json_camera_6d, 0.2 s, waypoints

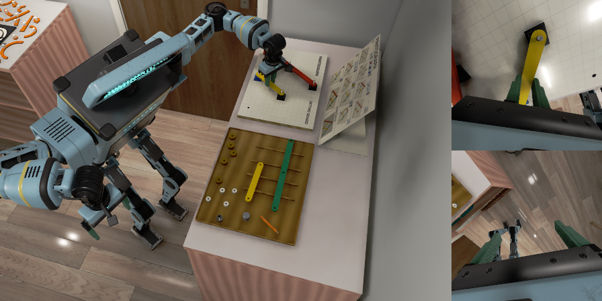R -334 205 1112, 4 59 80, -62 65 -45, 110. L 197 -305 1687, 1 56 83, -80 50 -33, 22. Base. Camera 1239, -4 -59 -80
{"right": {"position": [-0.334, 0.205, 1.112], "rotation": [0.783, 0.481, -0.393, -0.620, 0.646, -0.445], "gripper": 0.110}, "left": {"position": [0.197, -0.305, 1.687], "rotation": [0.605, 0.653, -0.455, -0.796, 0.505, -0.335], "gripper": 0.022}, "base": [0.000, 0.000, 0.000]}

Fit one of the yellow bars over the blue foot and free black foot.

{"right": {"position": [-0.334, 0.206, 1.112], "rotation": [0.783, 0.481, -0.393, -0.620, 0.646, -0.445], "gripper": 0.110}, "left": {"position": [0.197, -0.301, 1.691], "rotation": [0.605, 0.653, -0.456, -0.796, 0.505, -0.334], "gripper": 0.016}, "base": [0.000, 0.000, 0.000]}
